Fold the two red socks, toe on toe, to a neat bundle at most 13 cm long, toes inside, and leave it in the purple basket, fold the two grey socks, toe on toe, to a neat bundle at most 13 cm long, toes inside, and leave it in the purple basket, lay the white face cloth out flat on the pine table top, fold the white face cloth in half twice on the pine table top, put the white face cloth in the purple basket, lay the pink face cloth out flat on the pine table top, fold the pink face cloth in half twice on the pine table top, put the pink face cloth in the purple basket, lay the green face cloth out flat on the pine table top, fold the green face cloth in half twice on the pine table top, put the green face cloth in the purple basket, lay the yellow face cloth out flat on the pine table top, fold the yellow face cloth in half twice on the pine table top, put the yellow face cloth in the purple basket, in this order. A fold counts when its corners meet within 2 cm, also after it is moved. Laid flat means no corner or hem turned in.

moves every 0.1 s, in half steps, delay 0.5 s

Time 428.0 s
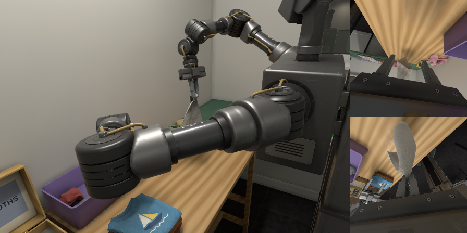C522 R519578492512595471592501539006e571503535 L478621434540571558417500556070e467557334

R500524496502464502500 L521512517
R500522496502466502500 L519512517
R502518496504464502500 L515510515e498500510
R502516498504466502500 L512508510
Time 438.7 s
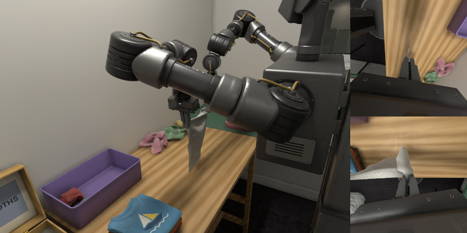C522 R534595494492599488539514591007e580503543 L507596453509598515417499556003e470517390

hold
hold
hold
hold
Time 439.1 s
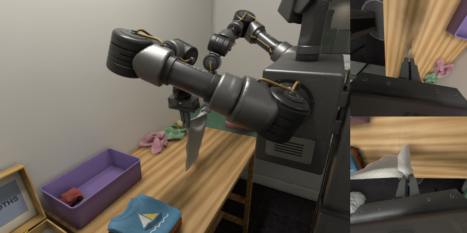C522 R534596493492599488539514591007e581504543 L507596453509599514417500556003e471516391

hold
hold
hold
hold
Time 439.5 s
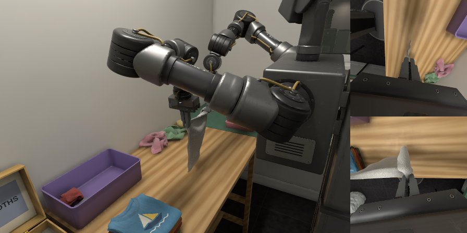C522 R534596494492599488539515591007e581504543 L507596453509599514417500556003e471516391

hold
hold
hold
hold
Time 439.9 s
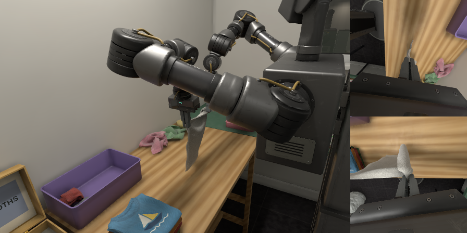C522 R534596494492599488539514591007e581504543 L507596453509599514417500556003e471516391

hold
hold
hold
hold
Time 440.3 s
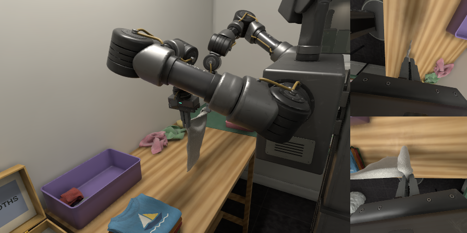C522 R534596494492599488539514591007e581504543 L507596453509599514417500556003e471516391

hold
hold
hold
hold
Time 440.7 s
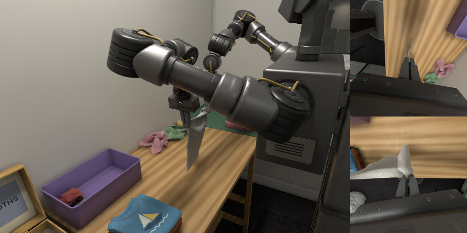C522 R534596494492599488539514591007e581504543 L507596453509599514417500556003e471516391

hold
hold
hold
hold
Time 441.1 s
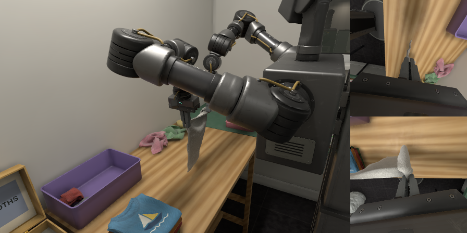C522 R534596494492599488539514591007e581504543 L507596453509599514417500556003e471516391

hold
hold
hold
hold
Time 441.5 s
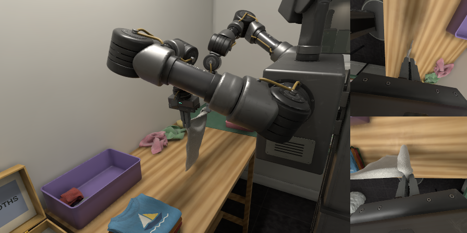C522 R534596494492599488539514591007e581504543 L507596453509599514417500556003e471516391

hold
R498506500496514498500 L498500498496500502500
R494512494490526496500 L494498498492500504500e515476515
R490518492486532493500 L492494498490500508500
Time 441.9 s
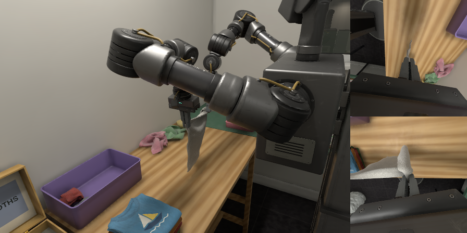C522 R534596494492599488539514591007e581504543 L507596453509599514417500556003e471516391

R488522490484532493500 L490494498488500508500e523464521
R487524486484532495500 L490494498488500508500e523466521
R483526483484532495500 L490492498490500508500e525464521
R481528483486532495500 L490490498490500508500e527466521
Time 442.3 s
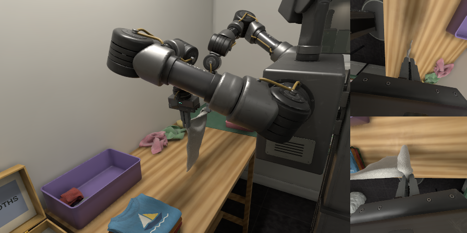C522 R534596493492599487541515590007e581504544 L507596453509599513417500555003e471516391

R479530481486532495500 L488490498488500508500e527468521
R479532479484532495500 L488490498488500508500e525474521
R479532479484532495500 L488490500488500508500e521480523
R479532481484532495500 L488490500490500508500e523480523
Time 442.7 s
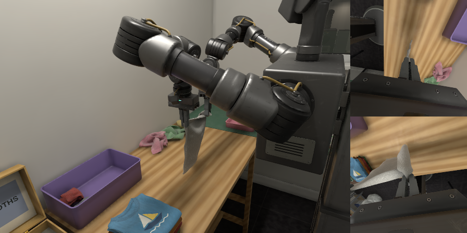C522 R532600491492597479560522577006e579510547 L505594453504600506417500555003e475509395

R479532481484532495500 L490492498490500508500e527476523
R479530481484532495500 L490494498490500508500e531474523
R481530481484532495500 L492494498488500508500e531476525
R483530481484530493500 L492496498490500508500e525486525
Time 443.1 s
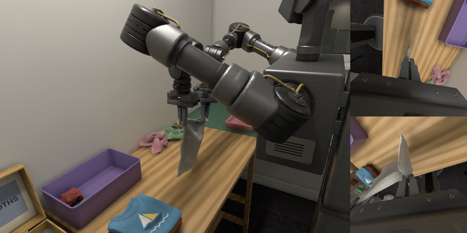C522 R528606487489595471575527560006e577518549 L503593452499600498417500555003e481503400

R483530481482528493500 L494500498492500506500e519492521
R481530481480528491500 L494502498492500506500
R479532479480528491500 L494502498492500506500e521490521
R479534479480528491500 L494502500492500506500e525486521
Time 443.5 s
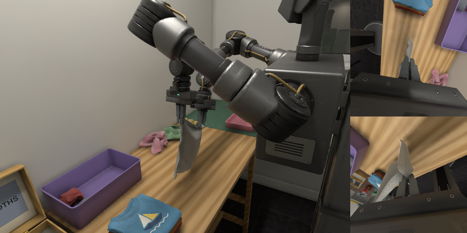C522 R523612483486592463587529539006e575526551 L501591452494599491417500555003e486499404

R481534479480528491500 L494502500492500506500
R481534479480528489500 L494504498492500506500
R481534481480528489500 L494504498492500506500e517496519
R481534481480528489500 L494504498492500506500
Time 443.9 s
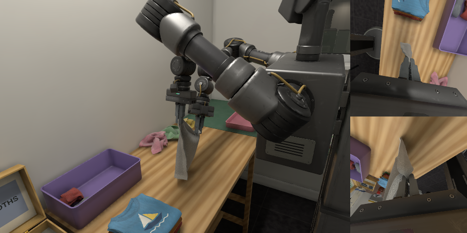C522 R520618480482588456594529518006e574535552 L499591452489598484417500556003e490497409

R483532483482528491500 L494500498492500506500
R485528485482528491500 L496500498492500506500
R486526488482528489500 L496500498492500506500
R486524489480528489500 L496500498492500506500
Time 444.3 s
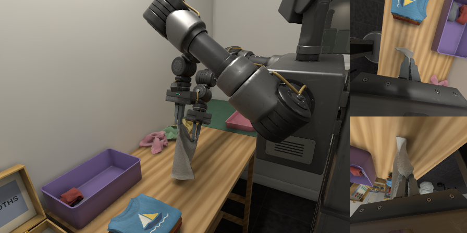C522 R515624475478582448597524496006e573546553 L498592452486597479417500556003e494495413

R488522492482528489500 L496498498492500506500
R494516496488518494500
R500510500496508496500
hold
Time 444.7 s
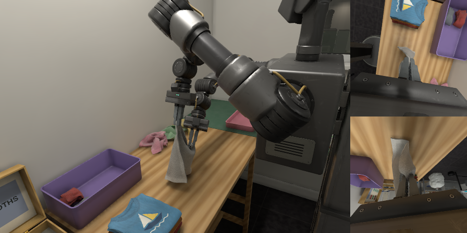C522 R511629472472576441596516475006e573556554 L497593451482595473417500556003e497495417

hold
hold
hold
hold
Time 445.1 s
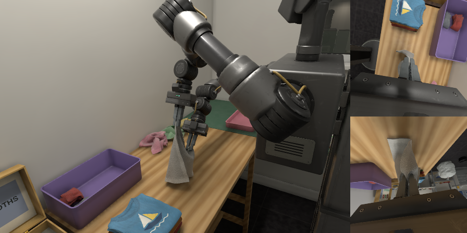C522 R509632469466570437591507458006e575564554 L497594451479593469417500556003e500496421

hold
R504508502502500498538
hold
hold
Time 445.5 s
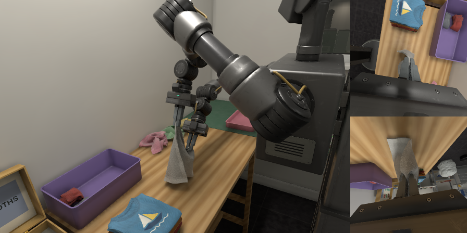C522 R509632469465570437590507458006e576564554 L497594451479593469417500556003e500496421

hold
R500500500502500498500
hold
hold
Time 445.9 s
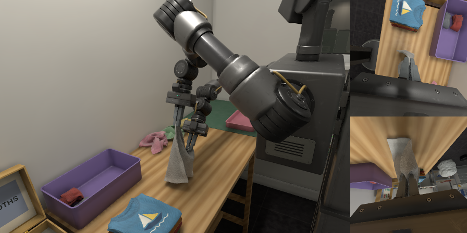C522 R509632469465570437590507458006e576564554 L497594451479593469417500556003e500496421

hold
hold
hold
hold
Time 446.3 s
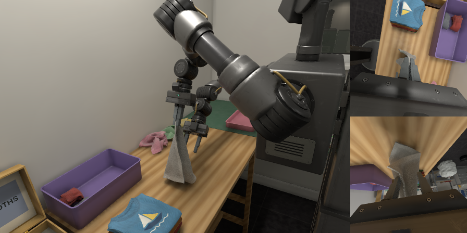C522 R509633470466570438590506457044e576565554 L497593451479593469417500556003e500496421

hold
hold
hold
hold
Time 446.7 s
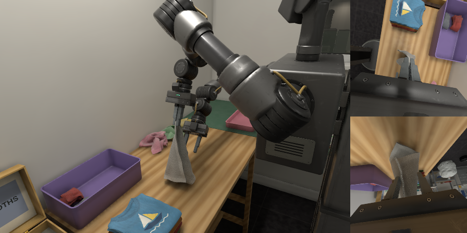C522 R509633470466571438590506457044e575564554 L497593451479593469417500556003e500496421

hold
R508494510498502500500
R515490521494506502503e529496519
R523486533492506502500
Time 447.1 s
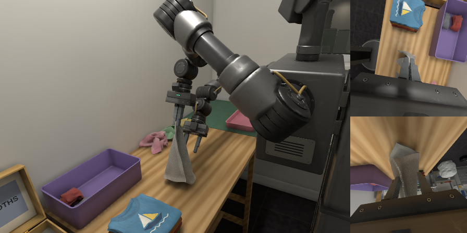C522 R509633470466571438590506458044e575564554 L497593451479593469417500556003e500496421

R529484539492506500500
R530482545492506500500
R532480547492506500500
R530482547492506500500
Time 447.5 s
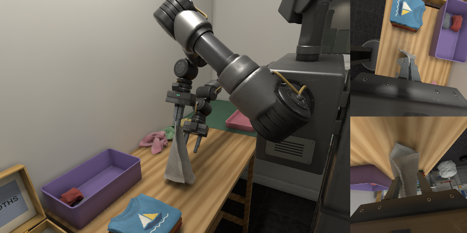C522 R509633470466571438590506457044e576564555 L496593451479593469417500556003e500496421

R528482543490506500503
R525486537490506502500
R519488529492506502500
R511492516496504500500
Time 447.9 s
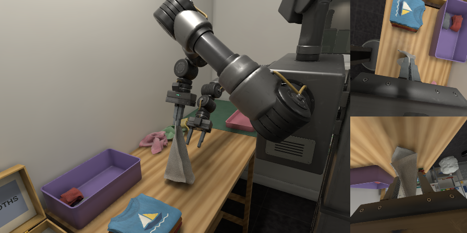C522 R514630478463567436588504453047e586563560 L497593451479593469417500556003e500496421

hold
hold
hold
hold
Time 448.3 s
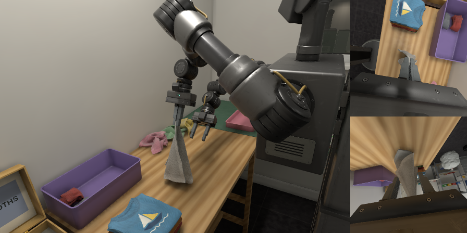C522 R520627486460563434586501449050e598563565 L497593451479593469417500556003e500496421

hold
hold
hold
hold
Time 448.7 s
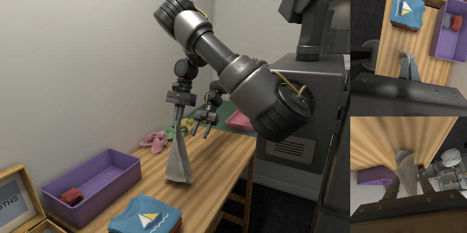C522 R522626488459562433585500447050e601563567 L497593451479593469417500556003e500496421

hold
hold
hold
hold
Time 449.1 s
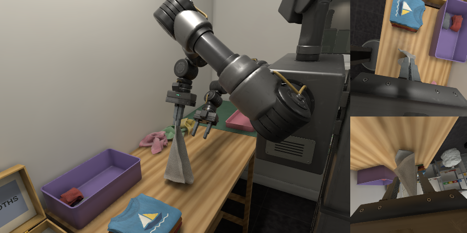C522 R522626489459562433585500447050e601563566 L497593451479593469417500556003e500496421

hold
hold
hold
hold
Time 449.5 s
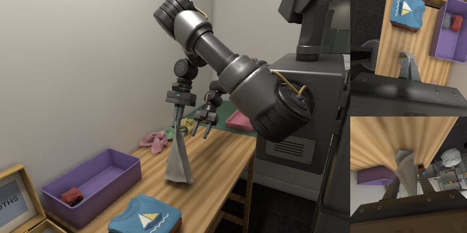C522 R522626488459562433585500447050e601563566 L497593451479593469417500556003e500496421

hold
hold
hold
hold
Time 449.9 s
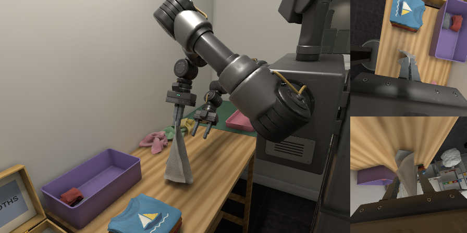C522 R522626488459562433585500447050e601563566 L497593451479593469417500556003e500496421

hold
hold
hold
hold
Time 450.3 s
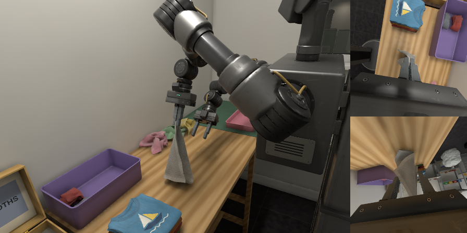C522 R522626488459562433585500447050e601563566 L497593451479593469417500556003e500496421

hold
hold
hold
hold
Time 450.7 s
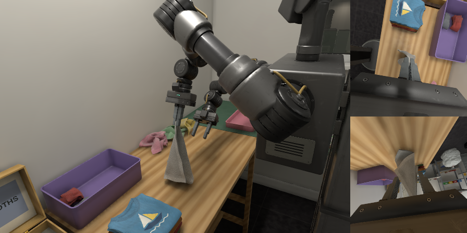C522 R522626488459562433585500447050e601563566 L497593451479593469417500556003e500496421

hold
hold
L500488500500512500500
L500478500500524500500
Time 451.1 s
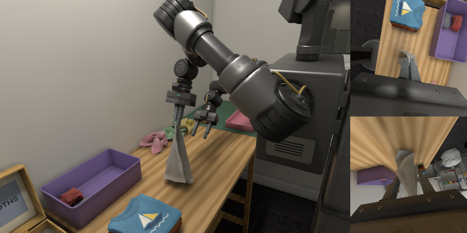C522 R522626488459562433585500447050e601563566 L497593451479593469417500556003e500496421

L500468498500534500500
L500464498500534500500
L500464500500534500500
L500470500500534500500
L500482500500534500500e513476480
L500492500500536500500
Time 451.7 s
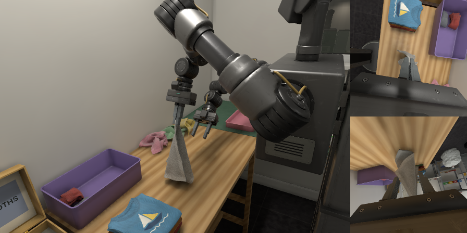C522 R521626489459562433585500447050e601563566 L496591451477593470421500562003e501494420

L500498498500536500500
L500500498500534500500
L498500498500534500500
L500500500500536500500
